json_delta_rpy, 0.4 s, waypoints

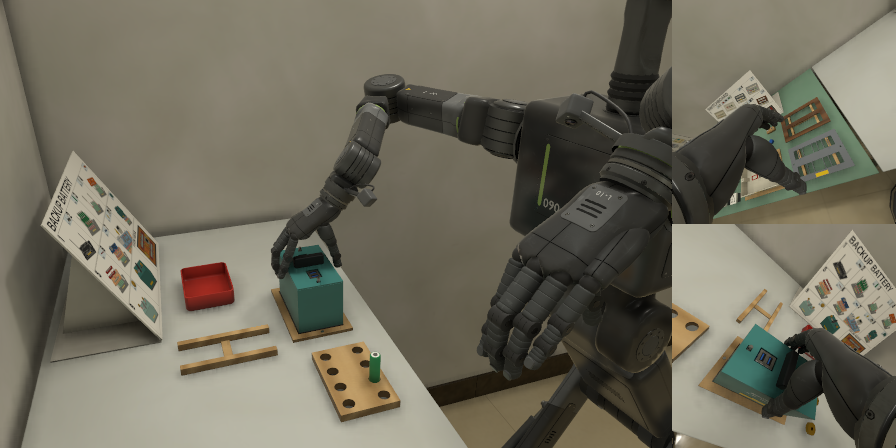R 407 -306 102, 0 0 -100, 99 -11 0, 96, tips 15 -12 123, 21 105 124, 4 106 125, -13 107 122, -29 104 102. L 418 282 340, 0 0 -100, -100 0 0, 96, tips 15 12 123, 21 -106 124, 4 -106 125, -13 -107 122, -28 -104 102. Base. Camera 751 561 627, -38 -82 -42, -91 42 0

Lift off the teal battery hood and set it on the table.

{"right": {"grip": 0.74, "thumb": {"thumb_x": 0.0, "thumb_y": 11.0, "thumb_z": 2.0}, "index": {"index_x": -0.1, "index_y": -7.7, "index_z": 0.7}, "middle": {"middle_x": 0.0, "middle_y": -8.8, "middle_z": 0.0}, "ring": {"ring_x": 0.0, "ring_y": -11.2, "ring_z": 0.0}, "little": {"little_x": 1.1, "little_y": -8.8, "little_z": 4.2}}, "left": {"position": {"x": -0.2, "y": -0.1, "z": 0.1}}, "base": {"forward": 0.0, "left": 0.1, "turn_left": 0.0}}
